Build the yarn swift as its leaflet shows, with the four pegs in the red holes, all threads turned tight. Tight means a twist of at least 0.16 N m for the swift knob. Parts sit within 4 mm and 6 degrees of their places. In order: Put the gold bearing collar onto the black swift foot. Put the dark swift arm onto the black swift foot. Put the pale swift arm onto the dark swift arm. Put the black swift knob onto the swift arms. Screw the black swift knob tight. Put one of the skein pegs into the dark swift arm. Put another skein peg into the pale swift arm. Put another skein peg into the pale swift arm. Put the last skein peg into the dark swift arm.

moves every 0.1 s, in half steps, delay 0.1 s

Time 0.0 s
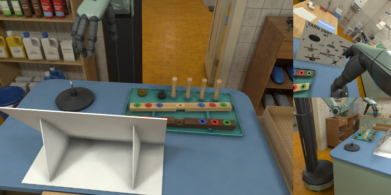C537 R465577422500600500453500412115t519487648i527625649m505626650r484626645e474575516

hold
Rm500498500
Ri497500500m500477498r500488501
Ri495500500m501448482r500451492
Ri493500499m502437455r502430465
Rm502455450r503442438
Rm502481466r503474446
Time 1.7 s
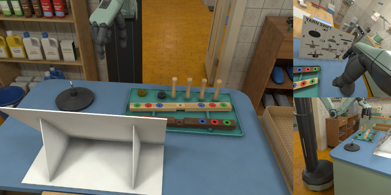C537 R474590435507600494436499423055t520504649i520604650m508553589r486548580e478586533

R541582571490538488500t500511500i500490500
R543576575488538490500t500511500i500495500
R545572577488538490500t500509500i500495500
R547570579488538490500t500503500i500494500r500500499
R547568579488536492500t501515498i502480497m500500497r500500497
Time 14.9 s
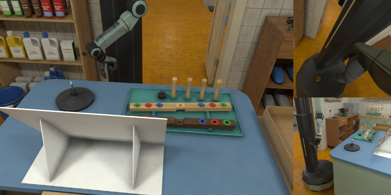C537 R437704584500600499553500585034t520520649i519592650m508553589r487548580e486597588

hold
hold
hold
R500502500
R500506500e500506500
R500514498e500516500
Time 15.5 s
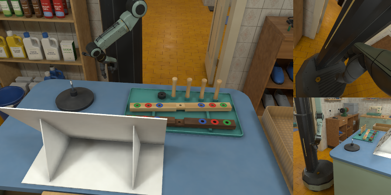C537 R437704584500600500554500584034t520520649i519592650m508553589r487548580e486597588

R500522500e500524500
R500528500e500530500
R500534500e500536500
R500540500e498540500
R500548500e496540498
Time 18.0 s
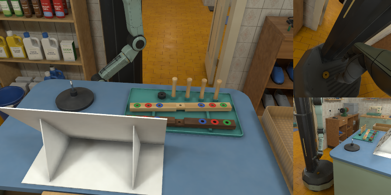C537 R437759584500600500554500584034t520520649i519592650m508553589r487548580e485651587

R500540500e500540500
R500540500e500540500
R500540500e500540500
R500540500e500540500
R500538500e500540500
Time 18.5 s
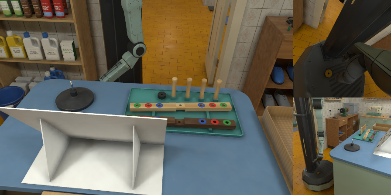C537 R437770584500600500554500584034t520520649i519592650m508553589r487548580e485662587

R500538500e502540500
R500540500e500540500
R500540500e500540500
R500538500e502540500
R500534500e504540502
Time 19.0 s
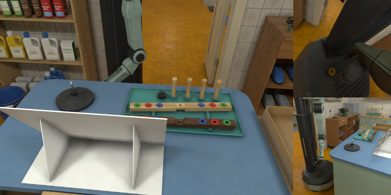C537 R437780584500600500554500584034t520520649i519592650m508553589r487548580e485671587

R500528500e508538504
R502520500e506528502
R500512500e502514500
hold
hold
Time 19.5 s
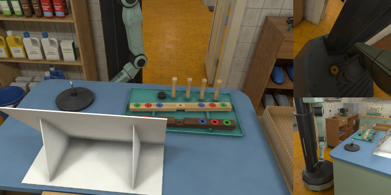C537 R437787584500600500554500584034t520520649i519592650m508553589r487548580e487680588

R500502500
hold
hold
R496522500
R492542500
R494542502
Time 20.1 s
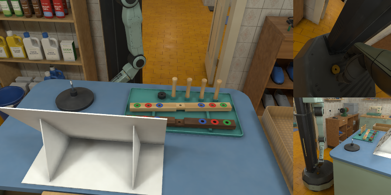C537 R437791584500600500554500584034t520520649i519592650m508553589r487548580e485680587

R498534500
R502526500
R500518500
hold
R500502500
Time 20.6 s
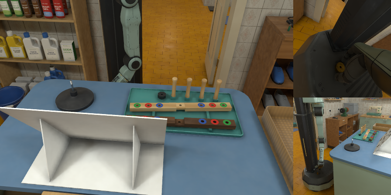C537 R436798585500600500554500584034t520520649i519592650m508553589r487548580e478681583

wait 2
Rt500502500i500498500
Rt500506500i500495500
Rt500509500i501492500
Rt500510500i501490500
Rt500501500i500498500
Rt500505499i500494499m500500498r500500498
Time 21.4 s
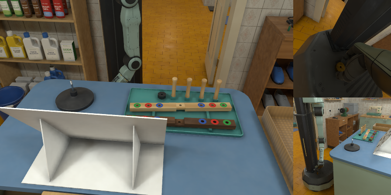C537 R436798584500600500554500584022t520528649i520584650m508553589r487548580e478681583

Rt501512497i501488497m500499496r500500496
Rt501517496i502483496
Rm500500496r500500496
Rt501517496i503483496m500500496r500500497
Rm500500496r500500497
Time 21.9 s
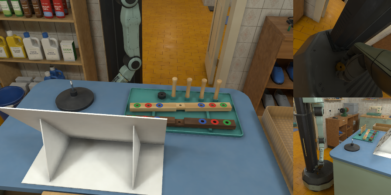C537 R436798585500600500554500584019t520530648i520582650m508553584r487548574e478681583

R500494500m500500496r500501497
R500486500i502483496m500500496r500501497
R500482500
R500480500m500501497r500501497
R500474500
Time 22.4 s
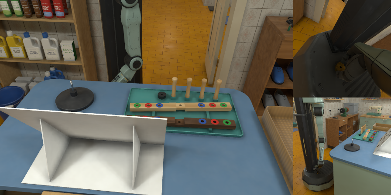C537 R436795584500600500554500584019t520530648i520582650m508553578r487549570e481681585

R500472500
R502482500m500501499r500502499
hold
hold
hold
hold
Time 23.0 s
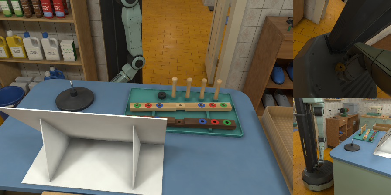C537 R436791584500600500554500584020t520530648i520582650m508554576r487552568e483680586

R500494500
R500488500e502488500
R500480500e500478500
R498472500e498470500
R498466500e500464500
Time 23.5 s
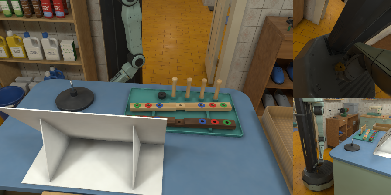C537 R436787584500600500554500584020t520530648i520582650m508554576r487552568e484676586

R500458500e502460502
R500452500e506458504
R500450500e508458504
R500456500e504460502
R502462500e502462502
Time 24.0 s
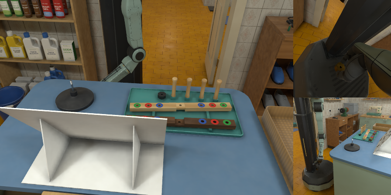C537 R436775584500600500554500584020t520530648i520582650m508554576r487552568e485667587

R500462500e502462502
R500462500e500462500
R500460500e500460500
R500462500e500460500
R500460500e502460500
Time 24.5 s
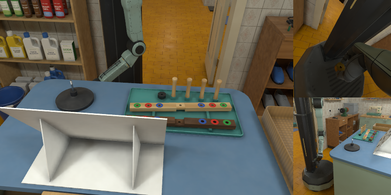C537 R436764584500600500554500584020t520530648i520582650m508554576r487552568e485657587

R500460500e502460500
R500462500e500460500
R500464500e500460500
R500458500e502460502
R500458500e502460502
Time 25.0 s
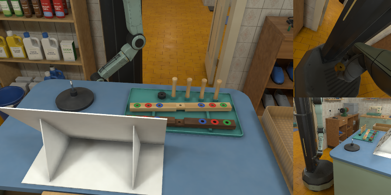C537 R436754584500600500554500584020t520530648i520582650m508554576r487552568e485646587

R500462500e500460500
R500464500e500460500
R500458500e502460502
R500458500e502460500
R500460500e500460500
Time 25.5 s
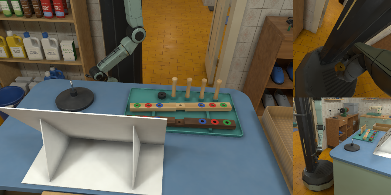C537 R436742584500600500554500584020t520530648i520582650m508554576r487552568e485635587

R500462500e500460500
R500462500e500460500
R500460500e500460500
R500458500e502460502
R500460500e502460500
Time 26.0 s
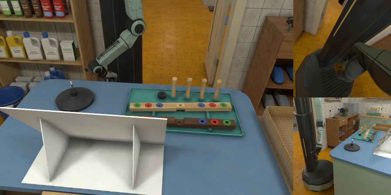C537 R436731584500600500554500584020t520530648i520582650m508554576r487552568e485623587

R500462500e500460500
R500460500e500460500
R500458500e502460502
R500462500e500460500
R500466500e498460500
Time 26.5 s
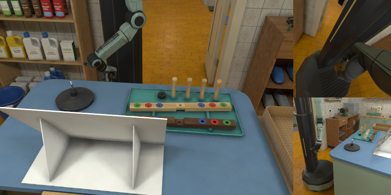C537 R436719584500600500554500584020t520530648i520582650m508554576r487552568e485610587

R500470500e494462498
R500476500e496468498
R500484500e498482500
Re500494500
hold
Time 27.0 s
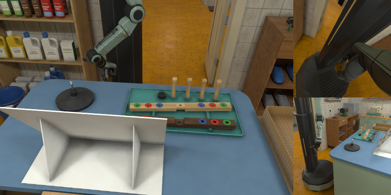C537 R436714584500600500554500584020t520530648i520582650m508554576r487552568e483604586

hold
R482484494500492502500
R464470487500484502500
R448458481500476500500
R438448475500468500500
R434442467500466500500
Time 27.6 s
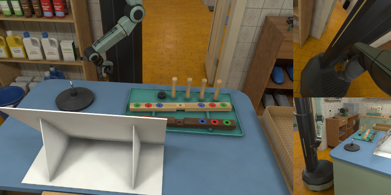C537 R427707581500600499541501591020t520530648i520582650m508554576r487552568e483604586

R439440463502464500500
R443438459502464500500
R449436455500464500500
R453436453500464500500
R457438451500464500500
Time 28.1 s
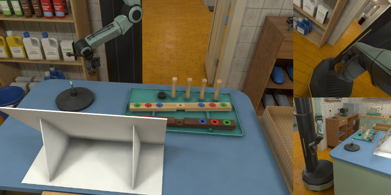C537 R411690570500600500507500600020t520530648i520582650m508554576r487552568e479604586

R463438447500464500500
R467436446500464500500
R471436444500464500500
R475438442498464500500
R479438440498464500500
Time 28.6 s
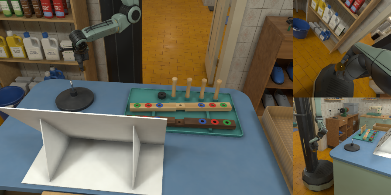C537 R402674557501600501475499597020t520530648i520582650m508554576r487552568e477604584

R483438438500464500500
R487440438500464502500
R491442436498464500500
R493442434498464500500
R497442432500464500500
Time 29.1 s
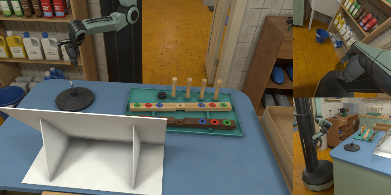C537 R398655537500600501440500580020t520530648i520582650m508554576r487552568e473604581

R501444432500462500500
R501446432498462500500
R505448432498464500500
R509448430500464500500
R511450430500464500500
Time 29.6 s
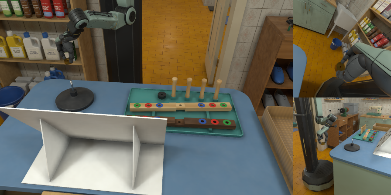C537 R398642520500600501418499557020t520530648i520582650m508554576r487552568e471604577

R511454432500464498500
R513456432498464498500
R517458432498464500500
R517460432498464500500
R519464432498464500500
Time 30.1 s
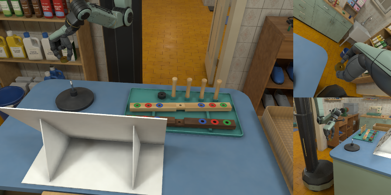C537 R402628499499600501402499521020t520530648i520582650m508554576r487552568e467603567

R521468434500464500500
R521470436500464500500
R523472438498464498500
R525476438498462498500
R525480440498462500500
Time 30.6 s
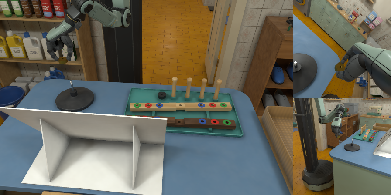C537 R407620482499600501401499490020t520530648i520582650m508554576r487552568e465602560

R525482442498464500500
R525486446500464500500
R525492448500464500500
R525496450498464500500
R525500452498464498500
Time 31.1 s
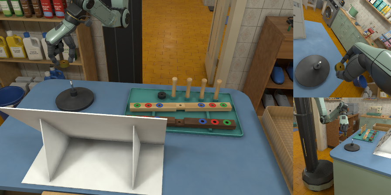C537 R414616466498600502411499455020t520530648i520582650m508554576r487552568e464600554

R525504456498464498500
R523506458498464500500
R523512464498466500500
R520514470498470500500
R514514480498476498500
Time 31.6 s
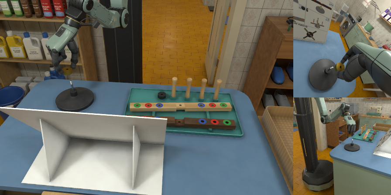C537 R421618453498600501433499425020t520530648i520582650m508554576r487552568e463599551

R508510488498482498500
R504506494
hold
hold
hold
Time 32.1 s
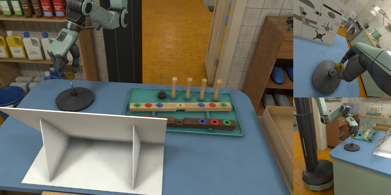C537 R423620450499600500442499419020t520530648i520582650m508554576r487552568e463599551

R498506502
R498514504
R498516504
R500514502
R500516500
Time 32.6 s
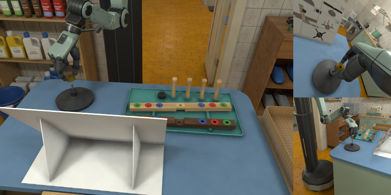C537 R423623451499600500442499419020t520530648i520582650m508554576r487552568e463600553

R500520500
R500528500
R500536500
R500540500
R500540500
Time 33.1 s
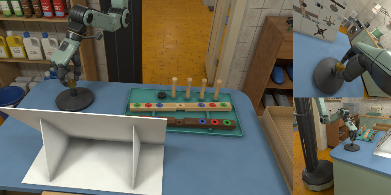C537 R423631451499600500442499419020t520529648i520582650m508554576r487552568e464600555

R500530500
R500520500
R500510500
hold
hold
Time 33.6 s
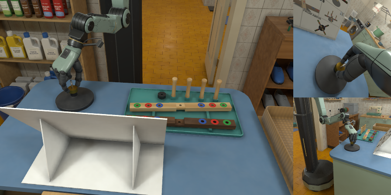C537 R423638451499600500442499419020t520529648i520582650m508554576r487552568e465601557

Rt500509498i501492498
Rt500499500i500499500
Ri500501500
hold
Rt501500500i500501500
Rt500499500
Rt500495500i500505500m500500501r500500501
Rt500494500i500505500m500499506r500498505
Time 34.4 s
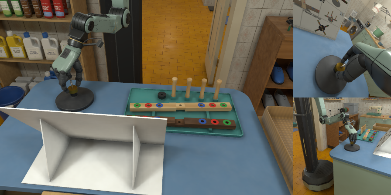C537 R423638451499600500442499419025t520526648i520585650m508554576r487552568e465601557

Rt500497500m500498509r500497508
Rm500498509r500497508
Ri500501500m500500507r500499506
R500498500r500500504
R500486500
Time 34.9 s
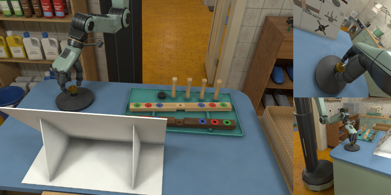C537 R423637451499600500442499419029t520523648i520590650m508553588r487549578e465601557

R500466500
R508448498502498500500m500500501
R520432492
R548444481502494502500
R584480467502488504500
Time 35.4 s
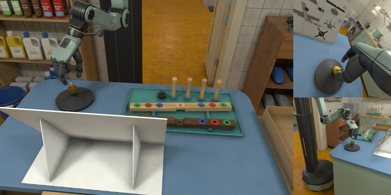C537 R426625450498600500443499418030t520523648i520590650m508553589r487549579e464600554

R609510458504486504500
R615520456504484504500
R613522456504482504500
R613522458502480506500
R613520456502480506500
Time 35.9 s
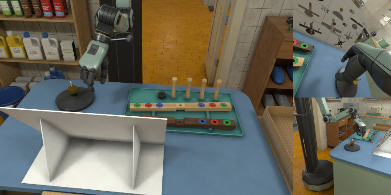C537 R455628438493600503456500410030t520523648i520590650m508553589r487549579e471599547

R613516458502480504500
R615510456502480504500
R615508458502480506500
R613504458502480506500
R613500456500480504500
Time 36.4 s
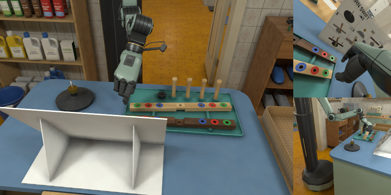C537 R490632425485599504475500403030t520523648i520590650m508553589r487549579e484593535

R615498456500480504500
R615498458500482504500
R607502460500486504500
R593508463500488502500
R568516473498490502500
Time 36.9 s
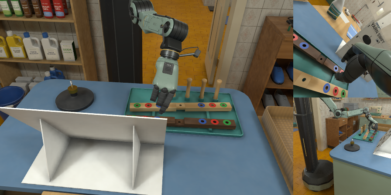C537 R518632414480598503490501401030t520523648i520590650m508553589r487549579e495584524

R538524485498494500500
R516524494
hold
hold
R498500500
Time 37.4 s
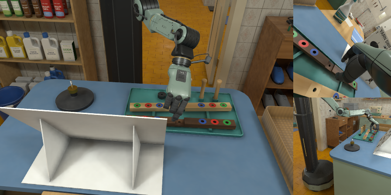C537 R525636411479598501493500400030t520523648i520590650m508553589r487549579e500579519

hold
R498510500
R498524500
R500536500
R500540500
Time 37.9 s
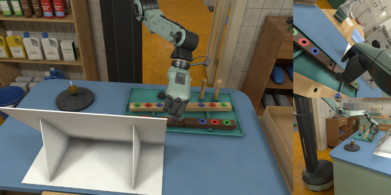C537 R525640411479598501493500400030t520523648i520590650m508553589r487549579e500579519

R500536500
R500528502
R500518502
hold
hold
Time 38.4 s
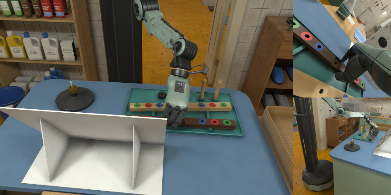C537 R525648411479598501493500400029t520523648i520590650m508553589r487549579e501578519

Rt500502500i500498500
Rt500505500i500495500
Rt500508500i500492500
R500500500t500510500i501490500
Rt500505499i500494499m500500499
Rt501512497i502487497m500500496r500500497
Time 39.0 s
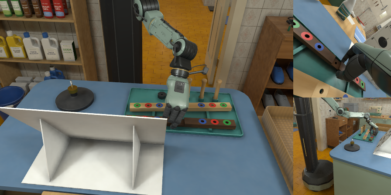C537 R525648411479598501493500400017t520531649i520581650m508553589r487549579e501578519

Rt502521494i503479494
Rt502523493i504478493m500500496r500500496
Rt502524493i504477493m500500496r500500497
Rt502524493m500500496r500500497
Rm500500496r500500497
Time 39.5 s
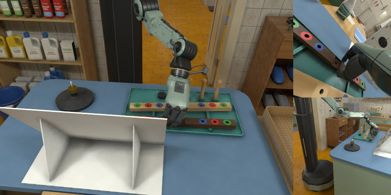C537 R525648411479598501493500400015t520533648i521579650m508553584r487549575e501578519

R498496500500500490500m500500496r500501497
R496490500498500482500
R494480500498500488500m500500497r500501497
R494468502
R476460508500496498500m500501498r500501497
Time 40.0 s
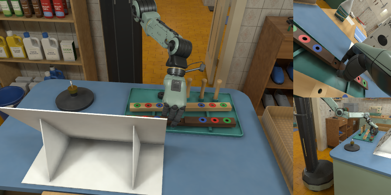C537 R525645411488599500493500400014t520533648i521580650m509553578r487550570e497581521

R452460517502492498500
R424468525500488500500
R404478531500484500500
R395488535502480500500
R396492535502480500500
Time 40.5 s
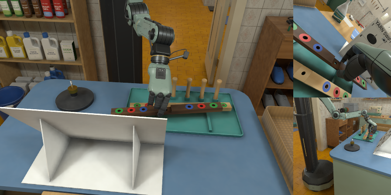C537 R507636417488599499504499400015t519533648i521580650m509554576r487551568e485591532

R398494535502480500500
R398492535500478500500
R397488535500478500500
R397484535502478500500
R398478533502476500500
